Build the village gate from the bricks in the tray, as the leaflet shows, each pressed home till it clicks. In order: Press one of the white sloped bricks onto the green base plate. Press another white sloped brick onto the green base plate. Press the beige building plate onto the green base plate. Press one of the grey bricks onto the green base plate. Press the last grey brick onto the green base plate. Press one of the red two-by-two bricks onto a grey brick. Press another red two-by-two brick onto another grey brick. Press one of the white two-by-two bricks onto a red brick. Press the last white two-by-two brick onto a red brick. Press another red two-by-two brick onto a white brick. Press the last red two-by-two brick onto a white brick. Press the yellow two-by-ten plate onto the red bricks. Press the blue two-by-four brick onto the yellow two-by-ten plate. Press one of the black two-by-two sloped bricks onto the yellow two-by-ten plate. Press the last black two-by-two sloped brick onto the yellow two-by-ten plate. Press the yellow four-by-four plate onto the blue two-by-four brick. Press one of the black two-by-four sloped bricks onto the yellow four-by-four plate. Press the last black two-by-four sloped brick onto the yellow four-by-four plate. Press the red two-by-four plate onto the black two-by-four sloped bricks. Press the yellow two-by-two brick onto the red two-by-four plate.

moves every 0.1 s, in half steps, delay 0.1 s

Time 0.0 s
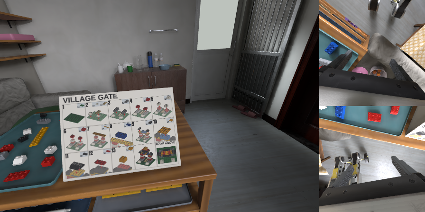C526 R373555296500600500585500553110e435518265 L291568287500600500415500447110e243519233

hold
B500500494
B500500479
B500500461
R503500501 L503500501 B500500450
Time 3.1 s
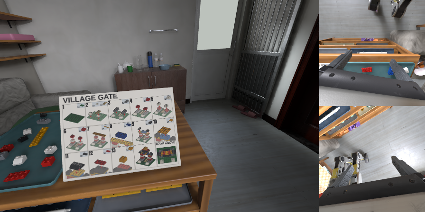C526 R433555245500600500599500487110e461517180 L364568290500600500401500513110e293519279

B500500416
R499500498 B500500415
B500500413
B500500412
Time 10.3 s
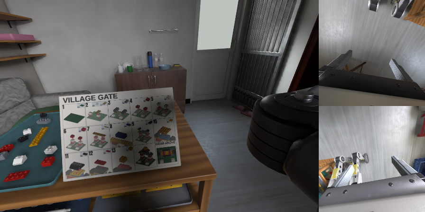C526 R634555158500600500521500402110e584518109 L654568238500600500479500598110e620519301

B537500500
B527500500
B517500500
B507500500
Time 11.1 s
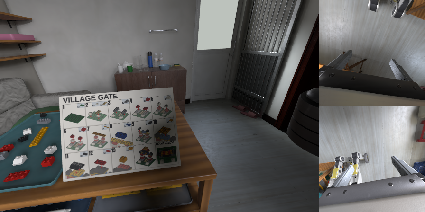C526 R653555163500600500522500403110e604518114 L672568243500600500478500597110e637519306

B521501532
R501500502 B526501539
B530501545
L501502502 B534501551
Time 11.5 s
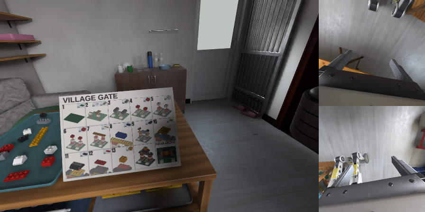C526 R668555174500600500531500405110e624518120 L679568255500600500469500595110e639519315

B538502557
L499500503 B541503563
R501500502 B544503567
B547503571
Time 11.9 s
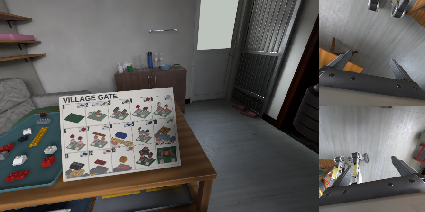C526 R693555196500600500546500411110e657519136 L690568279500600500454500589110e640519331

R501500502 B549503575
B551504579
L499500503 B553504582
B555504584
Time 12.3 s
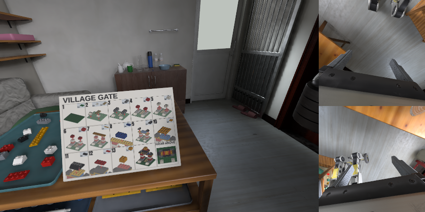C526 R718555232500600500565500424110e697519166 L698568312500600500435500576110e638519352

B556504585
B557505586
B557505586
B556504586
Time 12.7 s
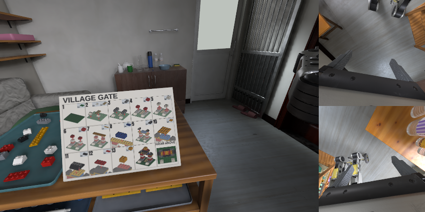C526 R737555279500600500582500442110e733519210 L697568351500600500418500558110e629519375

B555504585
B554504583
B553504581
B551504578
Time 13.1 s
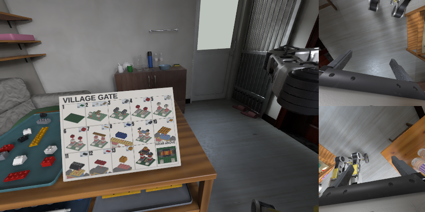C526 R743555329500600500593500464110e757519261 L687568389500600500407500536110e615519395

B549504575
B546503571
B543502566
L502500499 B540502561
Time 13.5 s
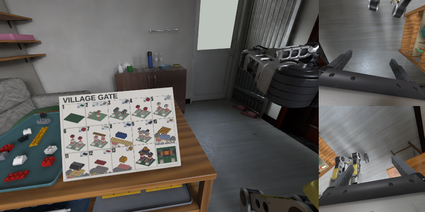C526 R738555374500600500599500486110e767519310 L669568419500600500401500514110e598519409

B537502555
B533502550
B528501544
R501500497 B524501537
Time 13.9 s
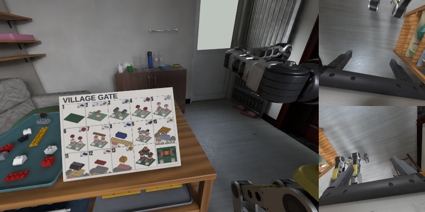C526 R728555406500600500600500503110e767519348 L653568439500600500400500497110e584519417

B520500530
B515500523
L502500499 B510500516
R502498496 L503498498 B505500508
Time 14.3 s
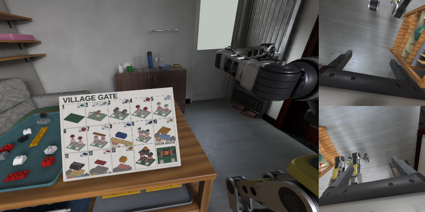C526 R720555423500600500599500512110e764519368 L642568449500600500401500488110e576519421

B503500502
R502500499 B506500500
B513500500
B520500500
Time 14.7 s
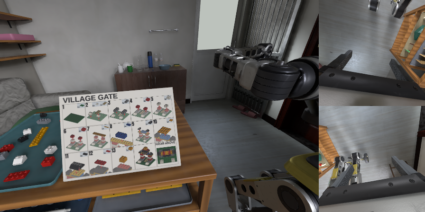C526 R719555425500600500599500514110e764518372 L641568451500600500401500486110e575519422

B527500500
B533500500
B539500500
B545500500
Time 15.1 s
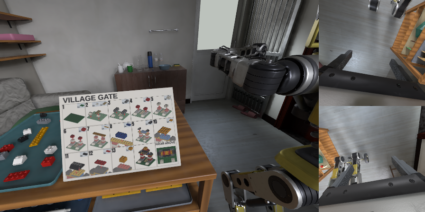C526 R717555436500600500599500514110e762518382 L639568461500600500401500486110e573519432

B551500500
B555500500
B559500500
B563500500
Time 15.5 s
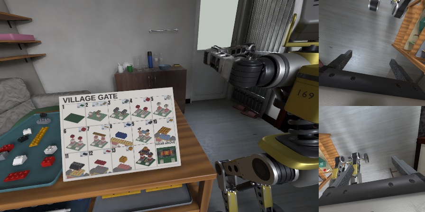C526 R714555457500600500599500514110e759518403 L636568482500600500401500486110e571519453

B567500500
B570500500
B572500500
B573500500
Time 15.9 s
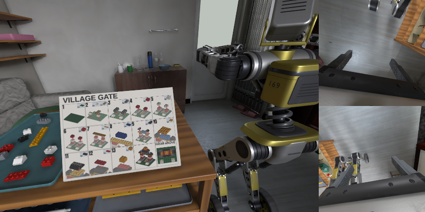C526 R711555485500600500599500514110e755518431 L632568510500600500401500486110e567519481

B574500500
B574500500
B574500500
B573500500
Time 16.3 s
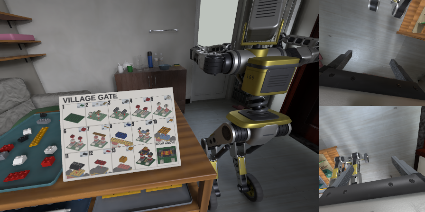C526 R706555516500600500599500514110e751518462 L628568541500600500401500486110e562519512

B572500500
B569500500
B566500500
B563500500
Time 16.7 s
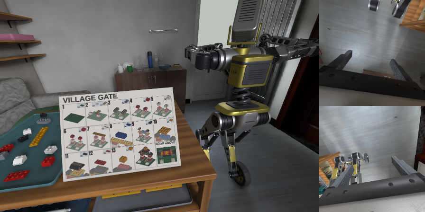C526 R702555546500600500599500514110e747518492 L624568572500600500401500486110e558519542

B559500500
B554500500
B549500500
B544500500
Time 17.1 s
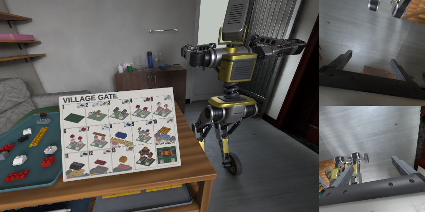C526 R699555571500600500599500514110e743518517 L620568597500600500401500486110e555519568

B538500500
B532500501
B525500500
B519500500
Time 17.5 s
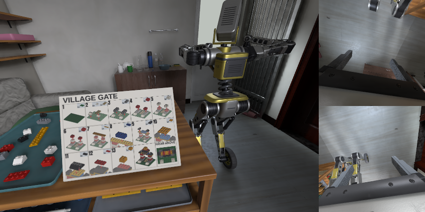C526 R696555588500600500599500514110e741518534 L618568614500600500401500486110e552519584

B512500500
hold
hold
hold
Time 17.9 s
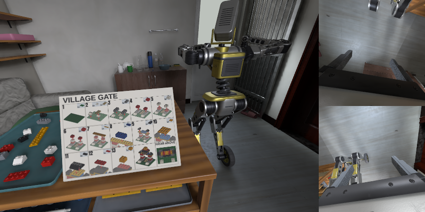C526 R695555594500600500599500514110e740518540 L617568619500600500401500486110e552519590

hold
hold
B501500501
B504500505
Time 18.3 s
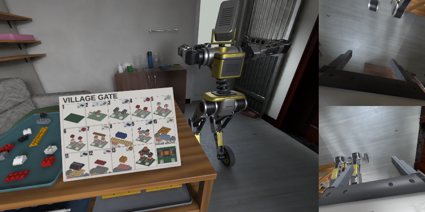C526 R695555593500600500599500514110e740518539 L617568619500600500401500486110e552519589

B508500512
B513500520
B517500527
R498500501 B522501534
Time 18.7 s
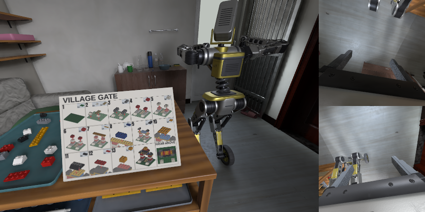C526 R692555599500600500599500517110e739518547 L613568622500600500401500483110e549519590

L498500501 B526501540
B530501546
B534502552
B537502557
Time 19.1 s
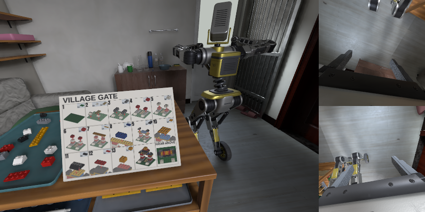C526 R680555618500600500596500528110e732518571 L598568632500600500404500472110e538519593

R497500502 B540502562
B544503567
B547503572
L497502499 B549503576
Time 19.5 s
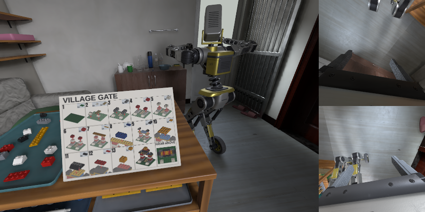C526 R655555645500600500589500545110e715519609 L573568643500600500411500455110e520519594

R500500500 B550504579
B552504581
L497500499 B554504583
B555504585
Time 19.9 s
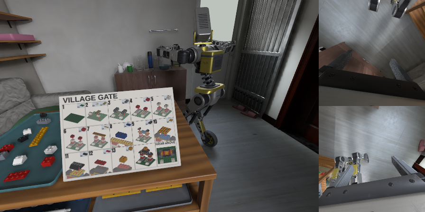C526 R618555671500600500576500564110e684519650 L538568651500600500424500435110e498519591

B556505586
B556505587
B556505587
B555504586
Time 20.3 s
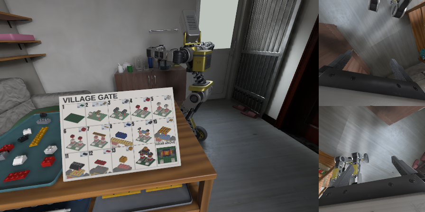C526 R571555690500600500558500582110e640519687 L498568650500600500442500418110e475519582

B554504584
B553504582
B552504579
B550503576
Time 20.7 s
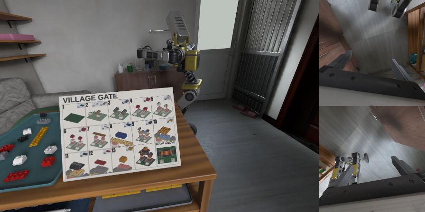C526 R521555696500600500536500593110e589519710 L461568640500600500464500407110e455519568

B547503573
B544503569
B541503565
B538502560
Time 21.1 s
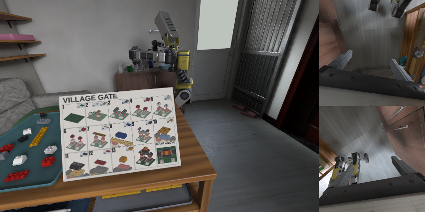C526 R478555692500600500514500599110e542519720 L432568623500600500486500401110e442519552

L501500502 B535501554
B531501548
R501500502 B527501542
B523501536
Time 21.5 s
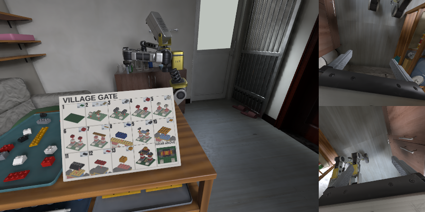C526 R447555682500600500498500600110e505519720 L413568607500600500502500400110e434519538

B519501529
B515500522
L501498502 B510500515
R503500501 B505500508
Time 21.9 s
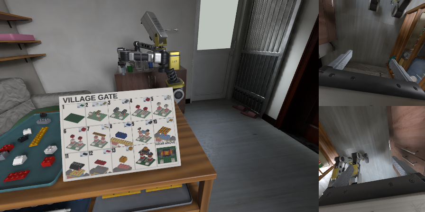C526 R431555674500600500489500599110e485519718 L403568597500600500511500401110e431519530

B506500502
B517500500
L498502501 B532500500
B545500500
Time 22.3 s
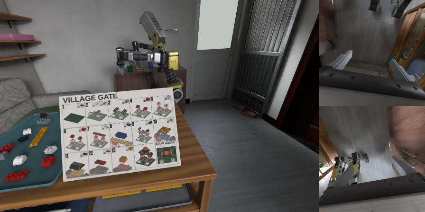C526 R427555673500600500488500599110e480518717 L400567595500600500512500401110e428519529

B548500500
B541500500
B526500500
hold
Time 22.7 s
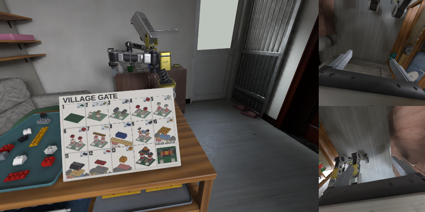C526 R407556671500600500488500599110e462518715 L380568593500600500512500401110e409519527

hold
R503498501
hold
hold
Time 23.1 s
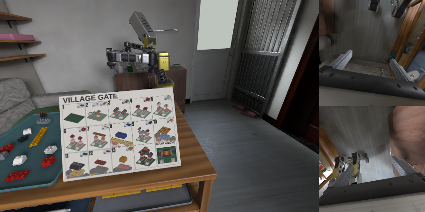C526 R406555670500600500488500599110e460518714 L379568593500600500512500401110e407519527

hold
hold
R500508500e500508500 L500508500e500508500
R500524500e500524500 L500524500e500524500
R500536500e500538500 L500538500e500538500
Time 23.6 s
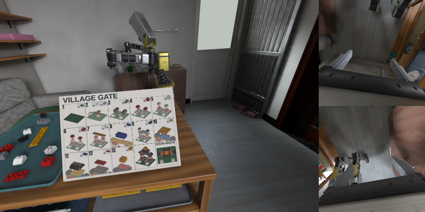C526 R405557670500600500488500599110e460519714 L379569593500600500512500401110e407520527

R500538500e500540500 L500538500e500538500
R500528500e500532500 L500528500e500528500
R500514500e500512500
Re500502500
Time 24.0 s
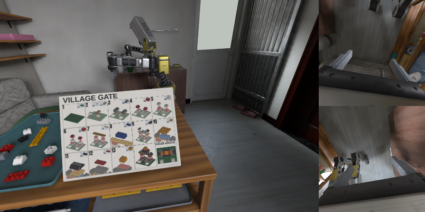C526 R405564670500600500488500599110e460526714 L379576593500600500512500401110e407527526

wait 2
R500500500
hold
L501500502502500499500
L502500503503496498500
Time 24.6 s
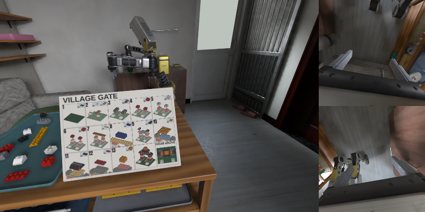C526 R405564670500600500488500599110e460526714 L379576593500600500512500401110e407527526

L504498507507494496500
L506496510512490493500
L507494512517488490500e500522484
L506490515521484488500e501526481
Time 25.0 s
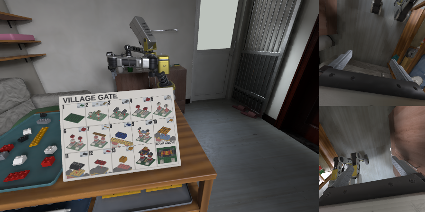C526 R405564670500600500488500599110e460526714 L379576594503600505517505402110e407528525

L507488517523480487500e501528481
L508484518527476482500e502530478
L507480517530474481500e502532476
L502474515533470477500e504538475
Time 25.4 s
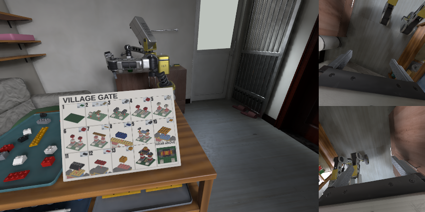C526 R405564670500600500488500599110e460527714 L381573598511597523532519407110e407534522

L501466513535466473500e506542474
L495460507538462469500e511546466
L488454500540460466500e515548462
L482450489541458463500e516550463
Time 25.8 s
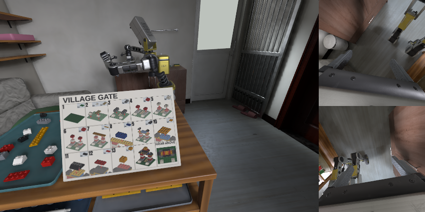C526 R405564670500600500488500599110e460526714 L381566600519584550558532425110e408542515

L476446477542456460500e521554460
L468442463544454456500e526556457
L461438448547454453500e533556456
L456438431548452450500e537556456
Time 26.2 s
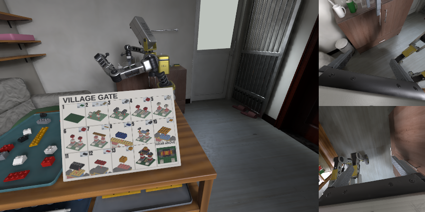C526 R405564670500600500488500599110e460526714 L376555595519558579586529459110e413554507

L452440412548452447500e543558455
L450442391550454446500e548556455
L449444373552454445500e554552453
L454444354555456443500e559548455
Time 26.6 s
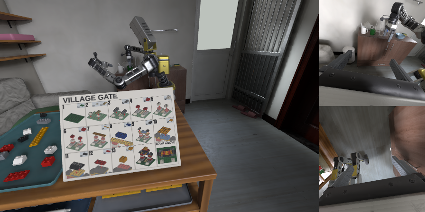C526 R405564670500600500488500599110e460526714 L366542577502521598600499498110e422565497

L459432335567462444500e561542458
L466406322582472446500
L475388321591486453500
L482386326595498465500e517512493
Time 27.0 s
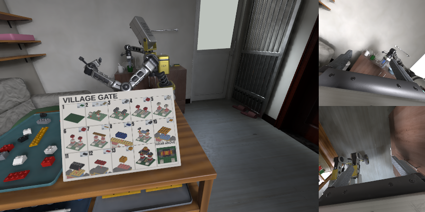C526 R405564670500600500488500599110e460526714 L357526543475478594588455513110e434574488

L488396325598506474500e506506499
L494414315597510480500e503506501
L503432307596514487500e498506505
L515450312595522497500e493504511
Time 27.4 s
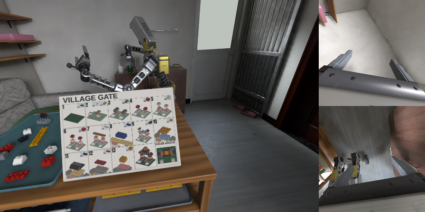C526 R405564670500600500488500599110e460526714 L354505505466429561576440473110e436575487

L530464334589530511500e486502520
L545474364582534527500e477502529
L558482396575536543500e469502538
L565496415570534555500e462498547
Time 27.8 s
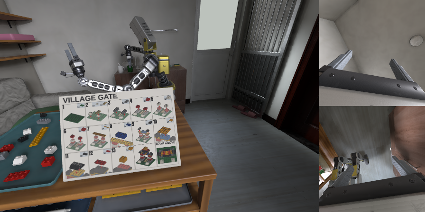C526 R405564670500600500488500599110e460526714 L361496469479403512567477429110e434576490

L567512423569530564500e456490552
L569526419571520568500e453480552
L572538408576508569500e451468548
L580550397583498570500e449452540
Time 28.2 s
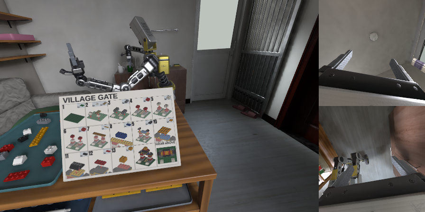C526 R405564670500600500488500599110e460526714 L375499450518409463545541421110e426574499

L583566395593490571500e447432532
L573584406603488568500e449416527
L547600432607492563500e456408523
L509610467609502558500e464406522
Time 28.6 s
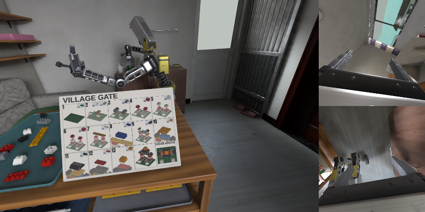C526 R405564670500600500488500599110e460526714 L392512428555468423512595470110e416562506

L473608506607516552500e467406523
L444594539601526548500e476410523
L421574563594534548500e484412521
L414552572582536548500
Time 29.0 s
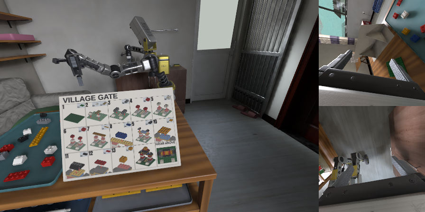C526 R405564670500600500488500599110e460526714 L389535427545551426477586545110e410543510

L422534565563530547500
L439526546544518546500
L454524524529506543500e498474517
L465526508521494537500e500480512
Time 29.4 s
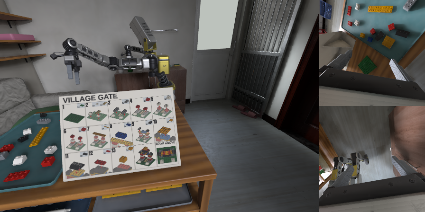C526 R405564670500600500488500599110e460526714 L373544440507589456468544584110e409530513

L475526500516488532500e498486505
L480526497514486529500e499492507
L483524498513486527500e498494505
L483522498511488524500e499494507
